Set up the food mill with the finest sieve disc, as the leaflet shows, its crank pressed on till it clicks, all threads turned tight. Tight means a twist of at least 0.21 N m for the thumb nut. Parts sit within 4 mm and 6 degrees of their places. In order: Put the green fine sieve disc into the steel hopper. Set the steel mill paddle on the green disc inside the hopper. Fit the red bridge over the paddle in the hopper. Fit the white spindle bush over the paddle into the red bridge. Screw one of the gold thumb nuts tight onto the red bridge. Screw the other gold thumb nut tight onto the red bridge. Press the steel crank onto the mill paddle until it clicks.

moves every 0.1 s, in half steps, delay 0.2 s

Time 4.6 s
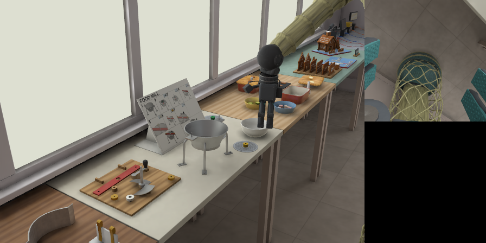C524 R573646561501600500522500598112e667529611

hold
R500496500
R500486500e500486500
R500474500e500472500
R501462498e500460500
R502452499e502456501
R500444500e506454502
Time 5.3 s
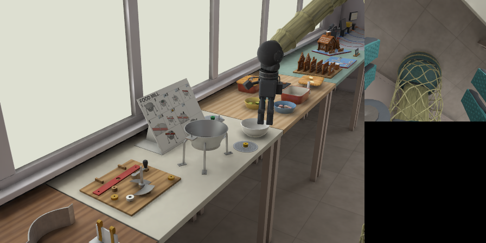C524 R573641561501600500522500598112e667526611

R500450500e504456501
R500458500e500458500
R500460500e500458500
R500458500e500458500
R501458498e500458500
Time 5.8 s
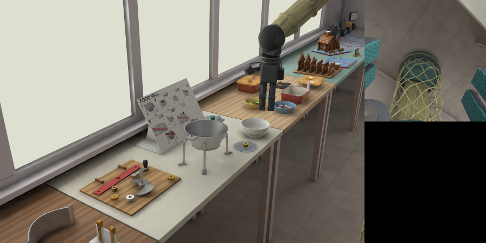C524 R573628561501600500522500598112e667514611

R501458498e498458499
R500458500e500458500
R500458500e500458500
R500458500e500458500
R500460500e498458499
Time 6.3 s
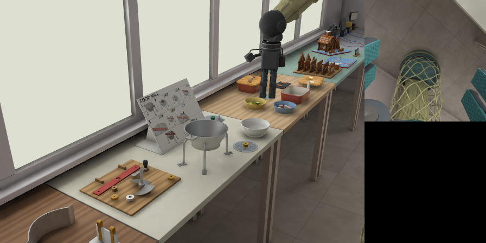C524 R573617561501600500522500598112e667503611

R500466500e496460499
R501474498e494464498
R501486498e496478499
hold
hold
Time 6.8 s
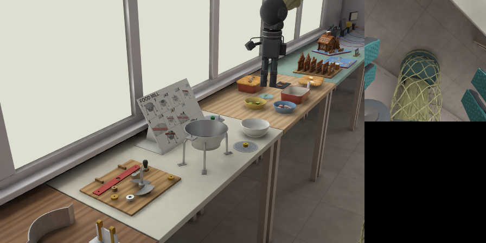C524 R573608561501600500522500598112e667492611

hold
hold
hold
B504500502
B514500505
B526500510
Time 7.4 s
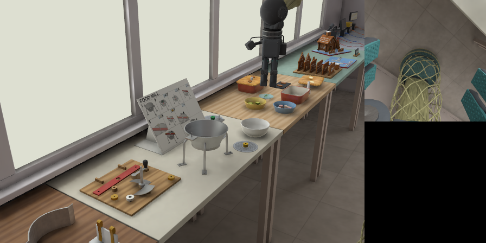C524 R573608561501600500522500598112e667491611

B537500514
B547501518
B554501522
B559501522
B560501522
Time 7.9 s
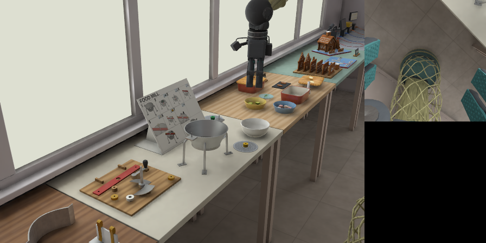C524 R558608558500600500518500598112e649491612

B559501523
B555501521
B549501518
B539501515
B528501510
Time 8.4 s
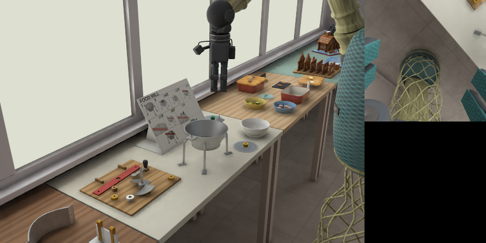C524 R528608550501600500509500600112e614491610

B515500505
hold
hold
hold
hold
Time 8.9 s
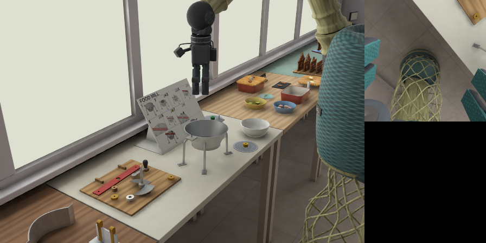C524 R515608545501600500506500600112e600492609

hold
R501504519
R507510541500502500494
R510522569
R510534592499502502490
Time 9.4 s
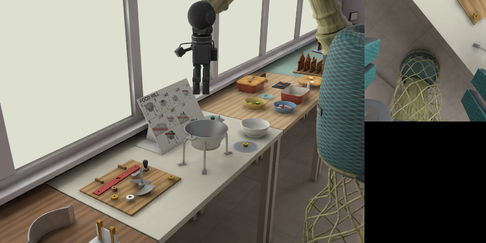C524 R516609546501600500506500600112e600491610

R509542602500504500500
R511544601500504500495e502500561
R512546599500504500500
R511546601500504500496
R511546603
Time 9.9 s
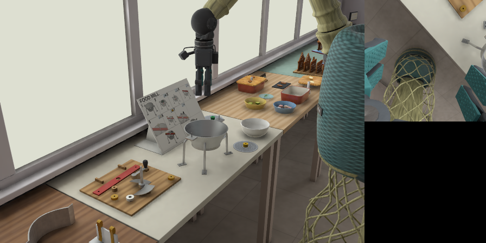C524 R519618570500600499509500600097e602490623

R511546601502502501496
R509546600502504501500
R510546598502504501496e496510551
R512546599
R511548601502504501496
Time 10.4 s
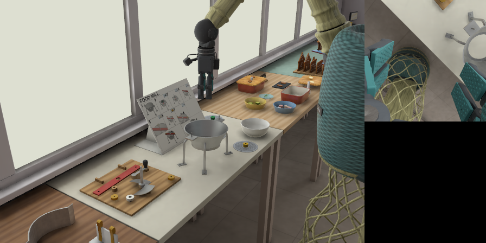C524 R522629594500600499511501599088e602492638

R511548601
R509548600502504499496
R510546598e491520554
R509546600500504500496
R511548601
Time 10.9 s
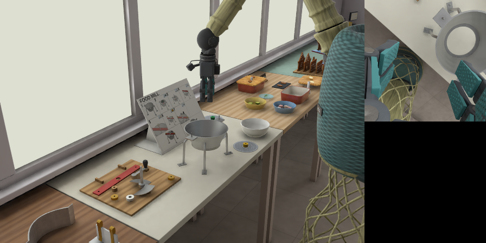C524 R525643624501600499515501599075e601496652

R511548601502504501496
R510546598
R508546598502504501496e496528553
R509548600e495532557
R511548603502502501496e495532555
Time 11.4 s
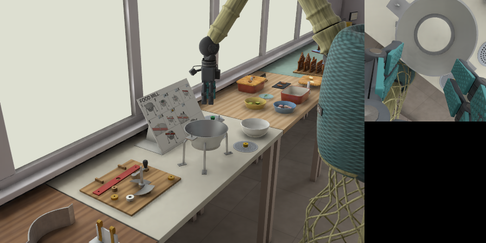C524 R528656651501600499518501598067e599502668

R511548601502504501500e497534555
R510546598502504501496
R510546598502504501500
R509546600502504501495
R509548600
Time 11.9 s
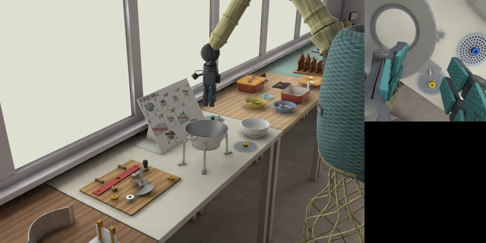C524 R531669678501600499521501598054e599512685

R509548600502502501497e506546560
R510546598502504501500e510548561
R510546598502504501500e510550559
R510546598502504501500
R509548600
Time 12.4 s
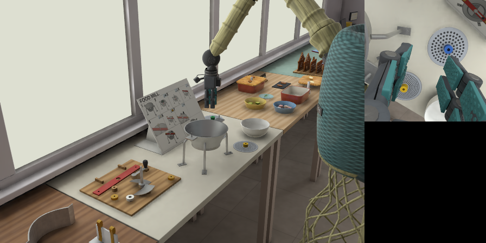C524 R534682705501600499524501597046e601524702

R509546600502504501500
R512548599
R510546598502504501500e522562554
R510546598e524566555
R510548598500502500500
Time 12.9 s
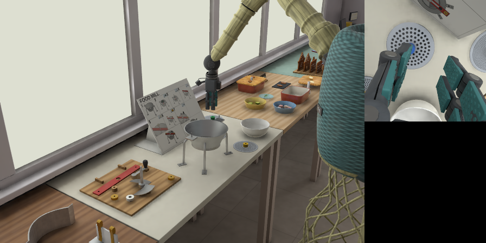C524 R537695733501600499527500596046e605539717

R510548598500504500500
R510548596502504501500
R510544592
R509540579502502501500
R507534564502504501500e511556526
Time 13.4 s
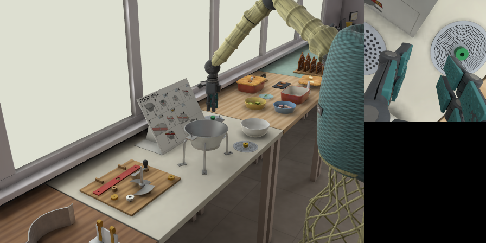C524 R540709760501600499530501596046e611558730

R502526544e509544519
R501518525e504528509
R500506508
hold
hold
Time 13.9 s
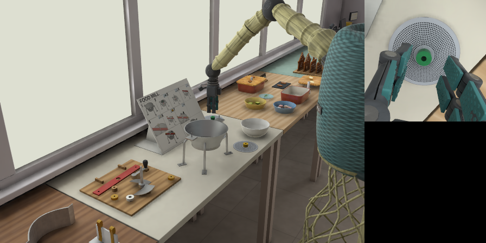C524 R541718777501600499531501595046e613571736

hold
R500492485
hold
hold
hold
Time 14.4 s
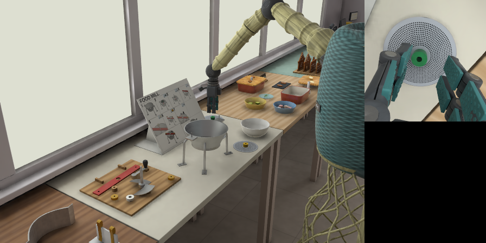C524 R542718778501600499532500595046e612567734

hold
hold
hold
hold
hold
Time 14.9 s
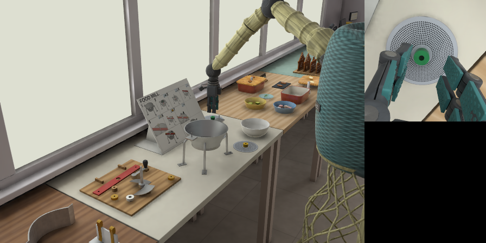C524 R542718777501600500532500595046e612565733

hold
R500520494
R498538491499500502500
R500546494
R499544498
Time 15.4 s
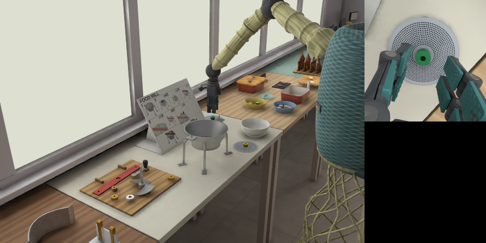C524 R541719776501600500531500595046e611567734

R502536499
R500526500500500500466
R500514500
hold
R501502498
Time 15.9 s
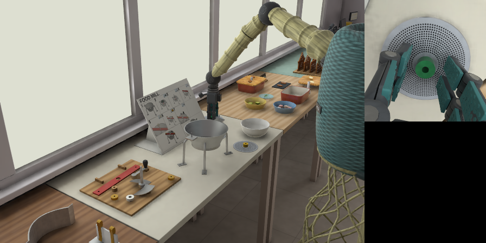C524 R541728775500600500532500595045e608576735

hold
hold
hold
hold
R502478494
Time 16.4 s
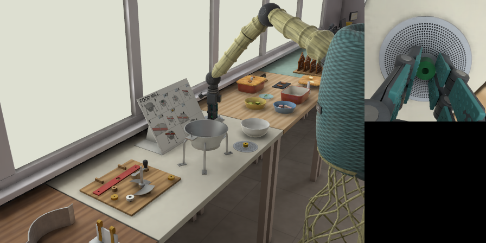C524 R541729775500600500532500595022e608577736

R503452490500502500500
R506426472500504500500
R510414451500506500500e527438491
R509410432500506500500e523432484
R506412419501506498500e515434477
